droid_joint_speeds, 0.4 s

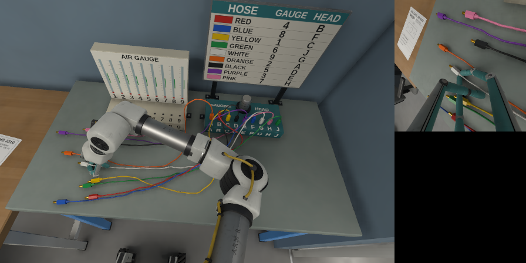R joints 80 23 -77 99 -97 68 -15, 488 170 12, 3 51 -86, -4 -86 -51, 34, tips 0 53 154, 8 2 199, -8 2 199. Torso joints 262. Base. Camera 236 -191 692, 54 -1 -84, 7 -100 6

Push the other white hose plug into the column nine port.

[0.01, 0.01, 0.01, 0.00, 0.02, 0.01, -0.01, 0.89, 0.000, 0.000, 0.000, 0.000, 0.000, 0.000, -0.001, 0.004, 0.000, 0.000, 0.000, 0.000, 0.000]
